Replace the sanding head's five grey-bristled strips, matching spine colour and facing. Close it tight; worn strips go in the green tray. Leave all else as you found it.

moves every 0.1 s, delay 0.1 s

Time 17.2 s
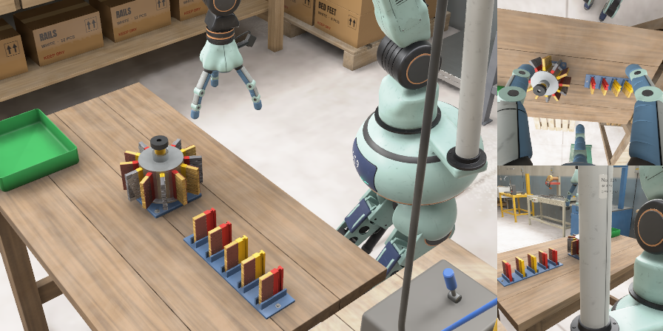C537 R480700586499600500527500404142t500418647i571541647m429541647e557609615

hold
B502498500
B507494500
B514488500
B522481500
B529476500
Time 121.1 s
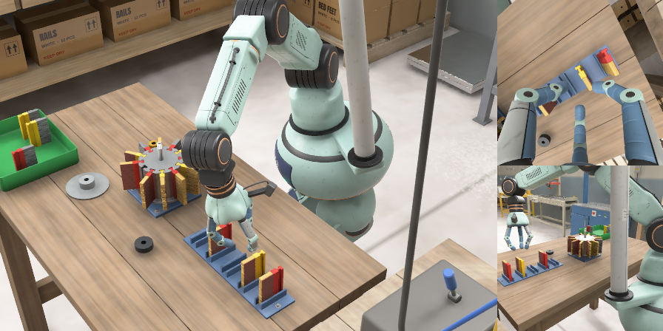C537 R494746518524597509466517407042t500471647i526515646m475514646e503657590

R502511498500499500500
R500505500
hold
R500500500
R500501500t500505500i496498500m504498500
R500507500499500500500
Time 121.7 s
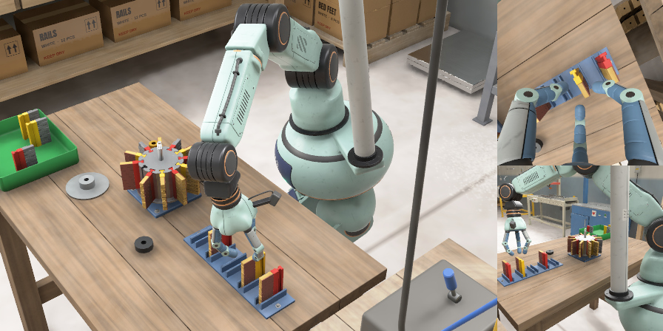C537 R494749517524597509467517407042t500471647i526515646m475514646e503659589

R499514500499499499500t500505500i496498500
R499516500t500505500i496497500m504498500
R499514499t500505500i496497500
R500511500t500505500i496497500m504498500
R500507500t500505500i496498500m504498500
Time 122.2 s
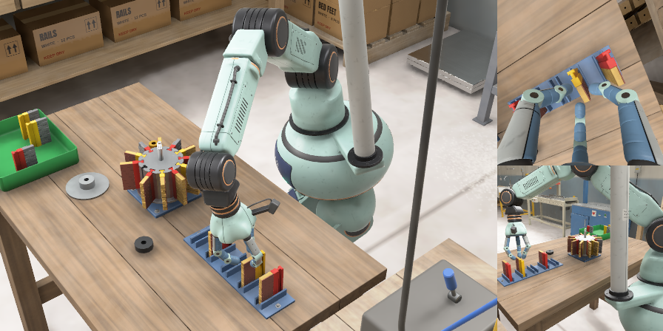C537 R494756517525597509468516407028t500480647i519511646m481511646e502662587

R500504500t500505500i496498500m504498500
R500501500t500505500i496498500m504498500
Rt500505500i496498500m504498500
Rt500505500i496497500m504498500
Rt500503500i500500499m504497500
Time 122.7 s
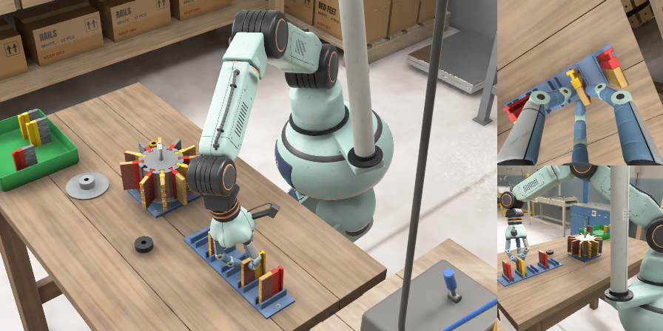C537 R494757517525597509468516407016t500486647i515509647m486509647e502662587

Rt500499500i500500499m504497500
Rm505497500
Rm505498500
Rm506498500
Rm506497500
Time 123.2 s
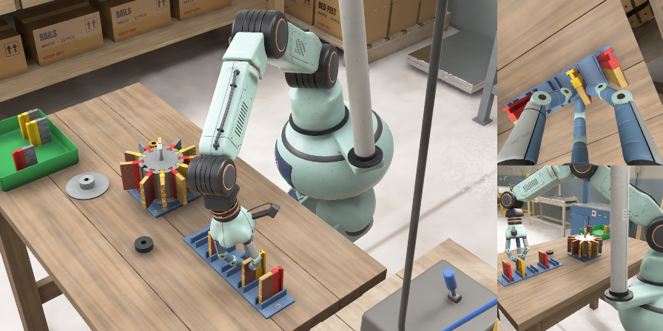C537 R494757517525597509468516407014t500486647i517509647m490505648e502662587

Rt500502499i498499499m503499498
Rt500506498i492496497m507497495
Rt500510496i487493494m512494492
Rt500510495i485492492m514493491
hold
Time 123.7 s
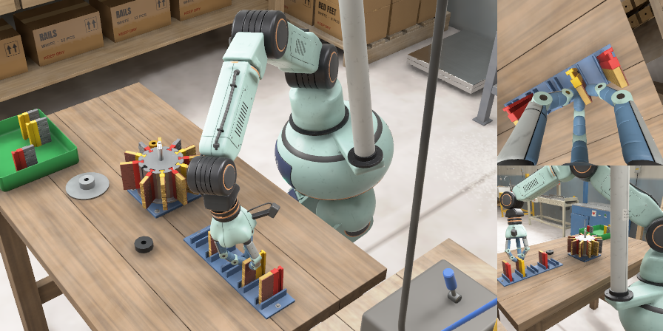C537 R494757517525597509468516407007t500490646i516509647m493502646e502662587

Rt500508495i485492492
R500498500t500508496
R500490500
R500479500
R499468501
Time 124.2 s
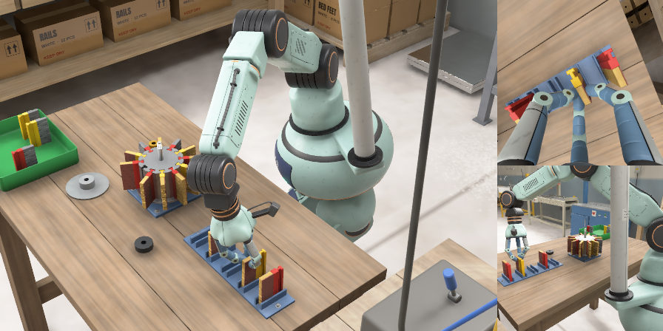C537 R494754517524597508468516407006t500491645i516508646m494501645e502660588

R496462503
R487463512m513496493
R476468522
R466478532
R459487539501500499500
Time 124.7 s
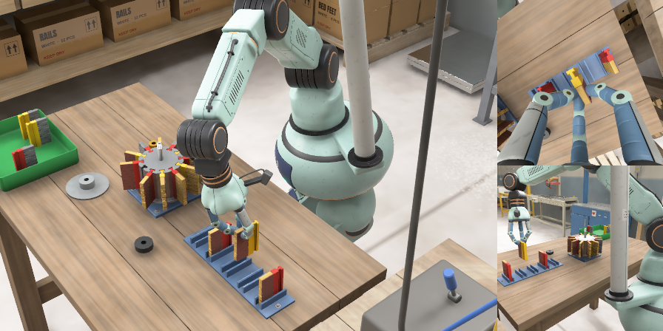C537 R487736524524597508468516407006t500491645i516508646m494501645e500651598

R455491542
R454491543501500499500
R454491544
R454491543
R454491543501500500500
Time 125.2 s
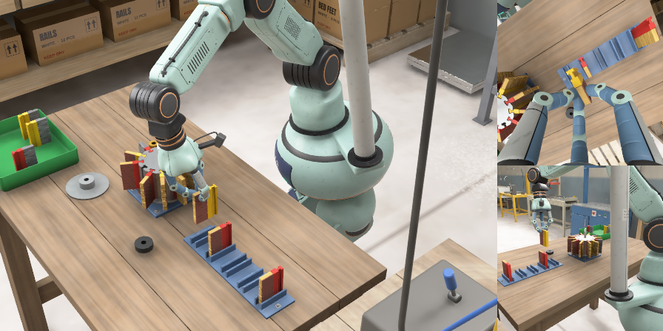C537 R462731547526596509468517407006t500491645i516508646m494501646e492647611

R454491544501500499500
R455492543m514497492
R455492542
R454491543502500500500
R456492541
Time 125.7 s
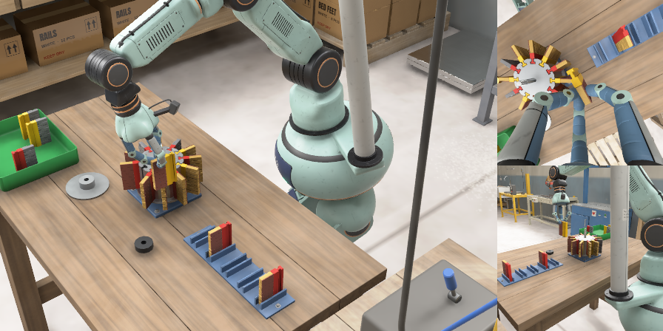C537 R437726570527596509468518407006t500491645i516508646m494502645e483648620

R464497533
R473503525
R484511516501499500500
R492515508
R497511502500500500500
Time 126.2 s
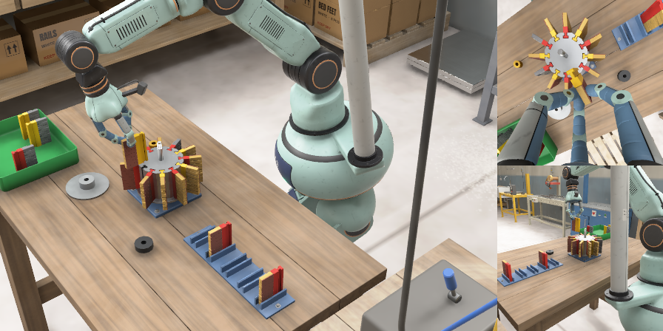C537 R422727584528595511469520407006t500491645i516508646m494502645e476652623

hold
hold
hold
R501501500
R501502501501500501500
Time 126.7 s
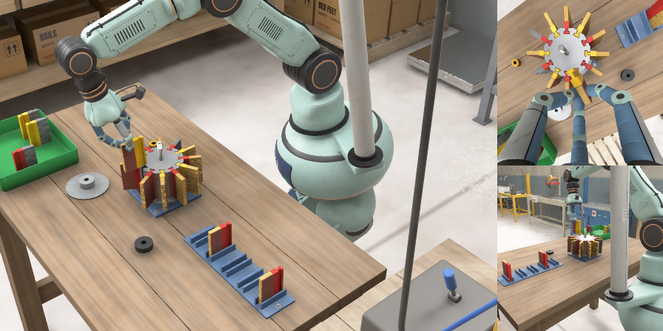C537 R422729585528595510468519407006t500491645i516508646m494502645e476652623

R501503501
R501504500500500501500
R500505499
R500505500
R500505500
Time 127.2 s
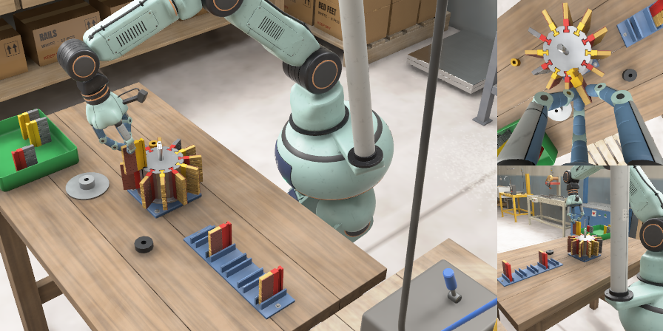C537 R422732585527596511468520407006t500491645i516508646m494502645e477652622

R500504500
R500503500
hold
hold
hold
R500507500i485491492m515498492
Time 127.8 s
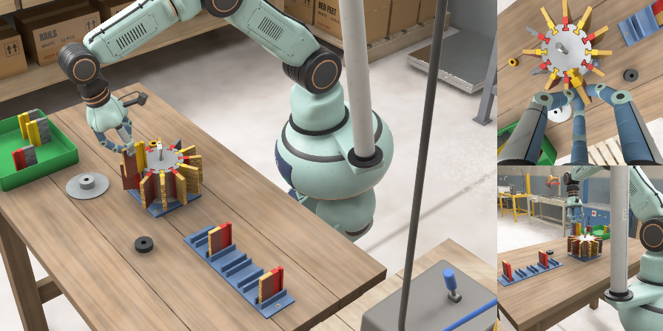C537 R422733585527596511468520407006t500491645i516508646m494502645e476652622

R500516500
R500524500
R501528500i485492493m513494492
R501529500
R500527500
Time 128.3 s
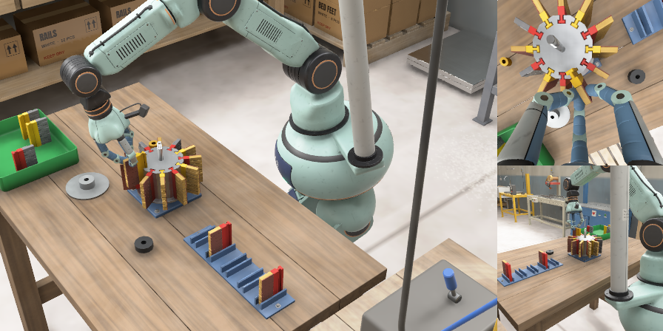C537 R422744585527596511468520407006t500491645i516508646m494501645e474655621

R500519500m513495492
R500512500
R500505500
hold
hold
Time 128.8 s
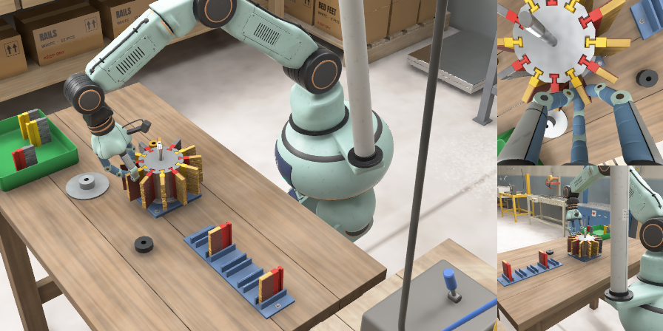C537 R422752585527596511468519407006t500491645i516508647m494501646e472657620

Rt500504498i492496497m507498497
Rt500501500i499500500m501500500
R500499500t500498500i502501500m498501500
R500497500t500496500i503502500m496502500
R500489500t500491500i507504499m488507500
R500480500t500491500i506504499m489508500
R500471501500501500500t500493501i502502500m492507501
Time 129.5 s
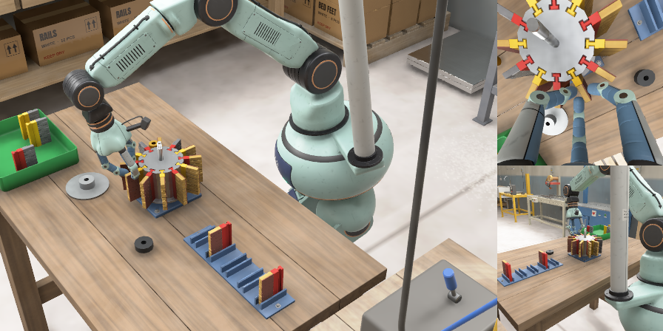C537 R422747585526596511468519407023t500482646i522512646m485507646e474655621

R500467503499502499500i497499500
R501472512497507497500
R502482524495513495500t500499500
R503492538491521492500
R504499547487527491500
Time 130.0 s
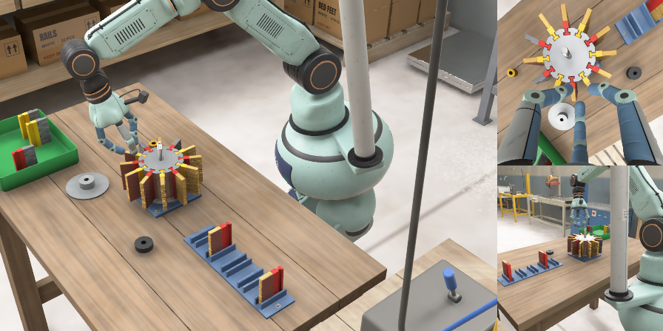C537 R423735594534594497452515414027t500479646i519511646m482510647e476649630

R504503549486527492500
R504505543488524494500
R503513530492517496500
R502520517495510498500
R501525507
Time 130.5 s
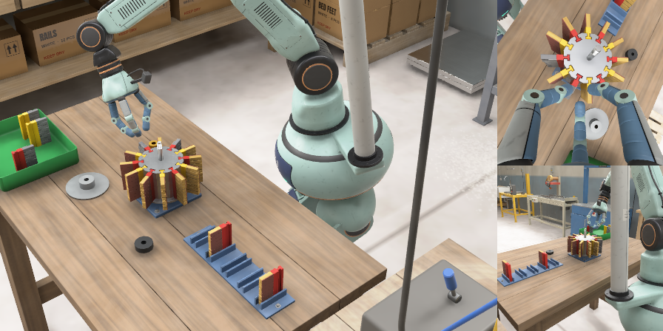C537 R425740612536587465424506436027t500479646i519511646m482510647e477644644

R501526502
R500524500500500500500
R500519500
R500511500
hold
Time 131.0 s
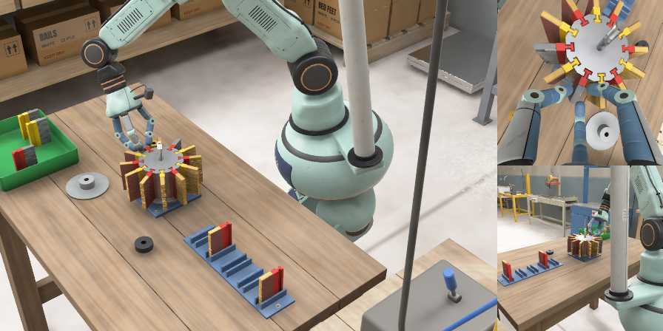C537 R425751613536586465423506436027t500479646i519511646m482510647e473648644

hold
hold
Rt500505500i496498500m505498500
hold
Ri496498500m505497500
Rt500505500i496497500m505497500
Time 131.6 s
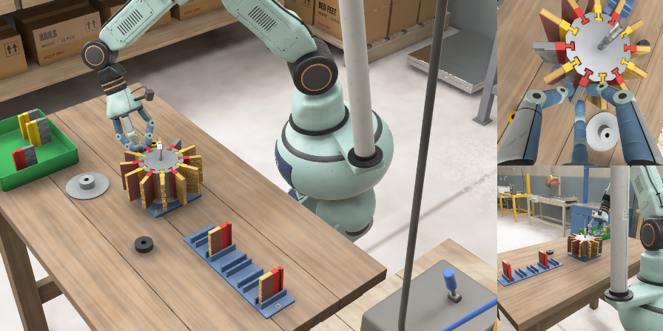C537 R425751613536586465423506436020t500483647i516509647m485509647e473648644

Rt500499500i496497500m505497500
Rt500499500i496497500m505496499
Ri495497500m506495499
Ri495497500m506496499
Ri495497500
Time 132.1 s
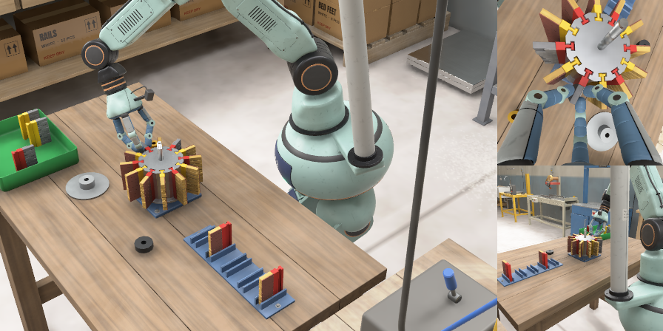C537 R425751613536586465423506436012t500481647i511506647m491506647e473648644

Rt500502499i498499499m502498499
Rt500507497i495496496m505496496
Rt500511496i490494493m511493493
Rt500513494i487492491m513491490
Rm512491492
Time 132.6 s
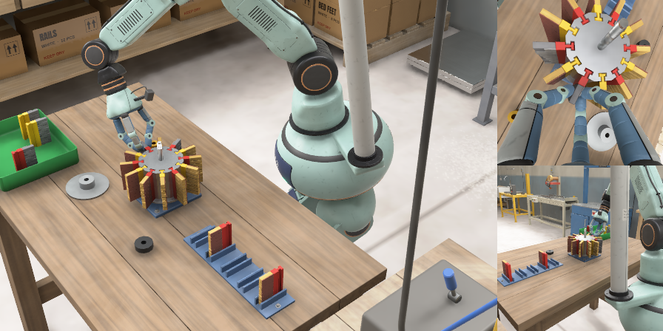C537 R425751613536586465423506436007t500482647i507505646m494505646e473648644

Ri489492493
hold
R500498500
R500490500
R500480500
R500470500
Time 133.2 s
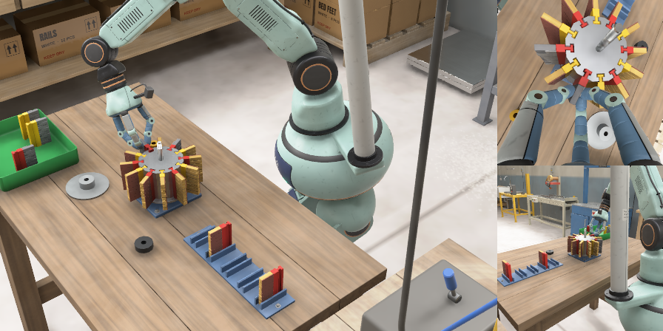C537 R425747613536586465423506436006t500483646i507505645m495505646e475646644

R500462500
R500460500
R499460500
R496464501500502500500
R491470504500506500500
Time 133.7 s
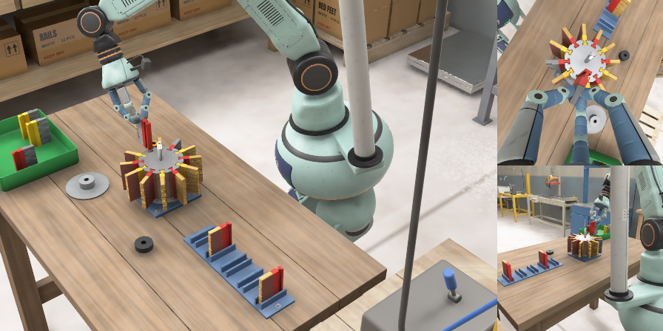C537 R425726613535587464422506437006t500483646i507505645m495505646e482640646

R480483510500514500500
R469497516500521499500
R458506520500528499500
R452510522500532500500
R451512523500534501500
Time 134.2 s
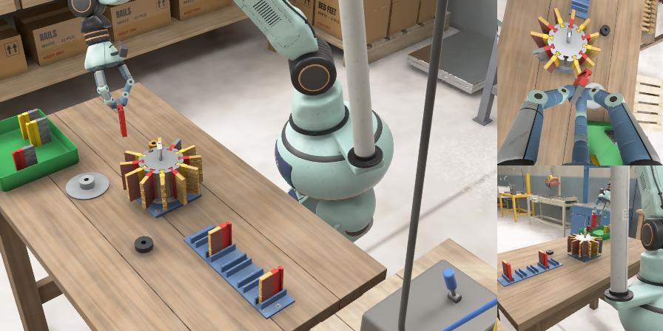C537 R406724621518586453404507474006t500483646i507505645m495505646e477644650

R450512524500535501500
R449512524500536500500
R450512523500536500500
R450512523500536501500
R450512523501535501500
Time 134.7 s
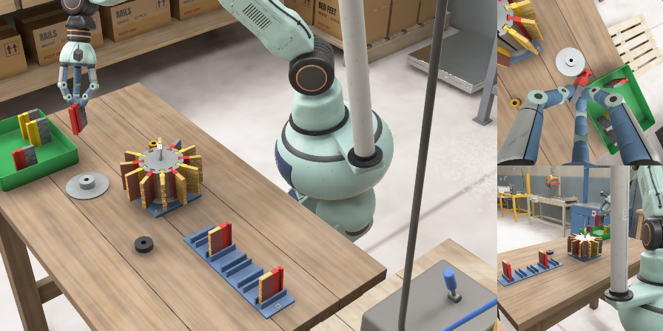C537 R378730633487586451408507538006t500483646i507505645m495505646e469651656

R452511521501533501500t500512494m510490492
R457510519501530501500
R467508514501523502500
R478506509500516502500
R489502504500508501500
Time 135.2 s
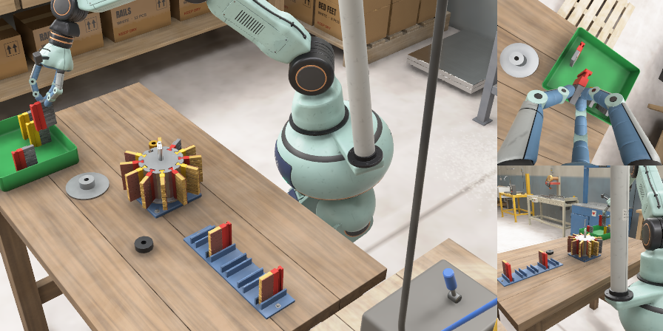C537 R358735642465586463436507576006t500483646i507505645m495505646e462658657

hold
R500500500
hold
R500501500
R499508499500499501500
R499517498499498501500
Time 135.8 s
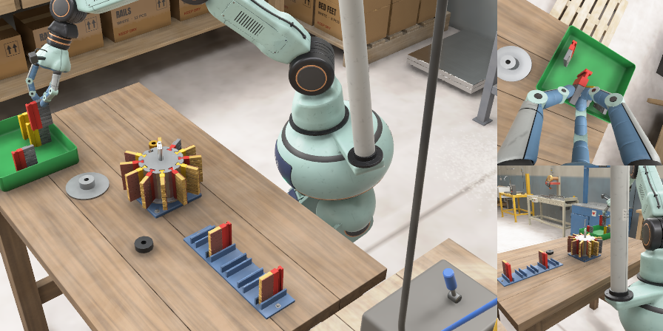C537 R357735643464586464437506577006t500483646i507505645m495505646e462659657

R500528499
R500537500
R500538500i491492494
R501534500
R501525500
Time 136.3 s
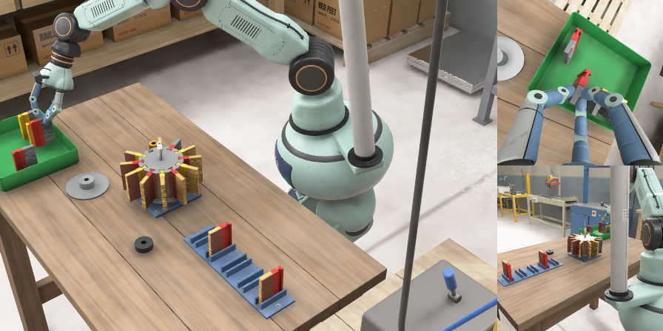C537 R356752642465586463436507576006t500483646i507505645m495505646e457665658

R500516500
R500507500
hold
hold
R500500500
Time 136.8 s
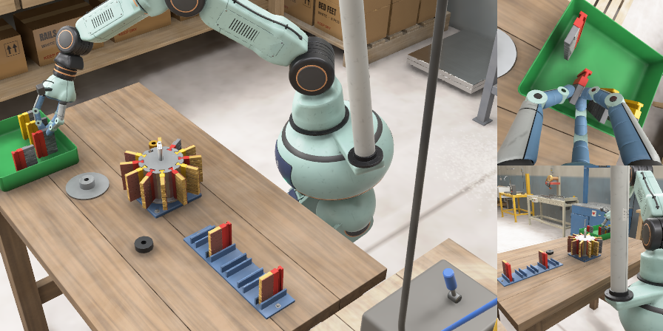C537 R357758642464586463436506576006t500482646i507504646m495505646e456667658

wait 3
R500501500t500511495i492494495m508492494
R500502500500499500500t500505498i496497498m503496498
R500501500t500499500i501500500m499500500
R500498500t500497500i502501500m498501500
R500490500t500496500i504502500m496502500
R500479499t500486499i515509500m483509500
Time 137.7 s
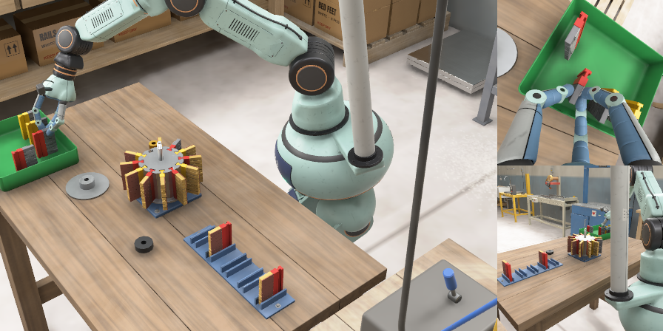C537 R357757642465586462435507576010t500479647i508505646m493506646e457666658

R501468499t500486500i517509501m482509501
R503464496500498500500t500493500
R512471488501493499500t500501500
R523483479501487498500
R534492469501482497500
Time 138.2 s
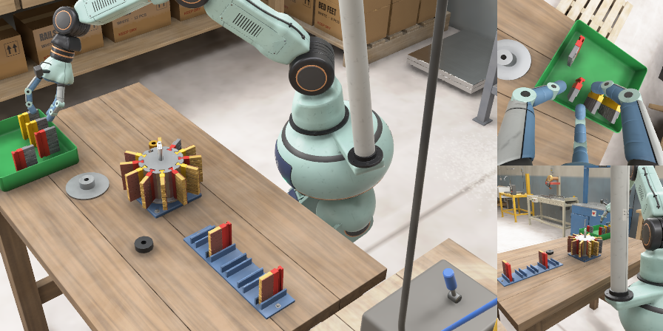C537 R360742639468586461430506571043t500469647i525514647m475515647e462658656

R542498462502477497500t500501500
R546501459503475497500
R547501458503475496500
R547500457503474496500
R547501457503474497500
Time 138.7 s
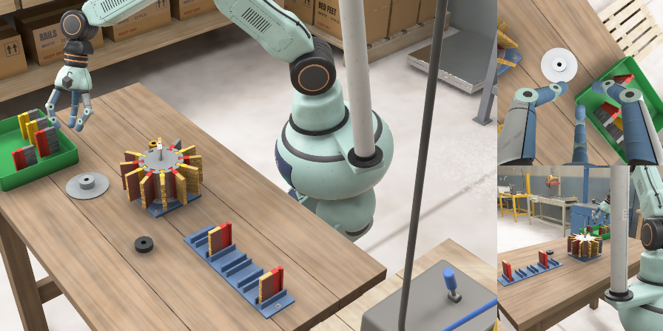C537 R384741618490589456407508536043t500470646i526515647m475515647e470650648

R547501457503475497500
R548501457504474497500
R547501457504474498500
R547501457504474498500
R548501456504474498500
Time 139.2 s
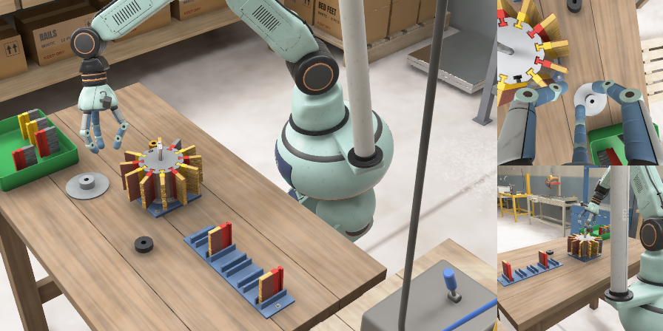C537 R411742595513592464401510490043t500470646i526515647m475515647e478645637

R547500456504475499500
R548500456504475499500
R548501457504475500500
R547501458503475500500
R547501457503475500500
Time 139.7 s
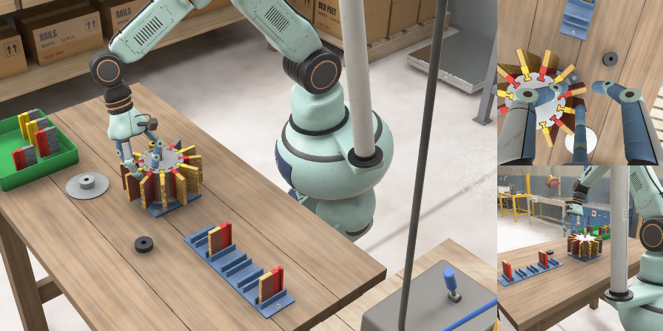C537 R437742573526595482416513447043t500470646i526515647m475515647e485643626

R548501456504475501500
R547501457504476502500
R547500458503476502500
R546501460502476502500
R541504465502479501500
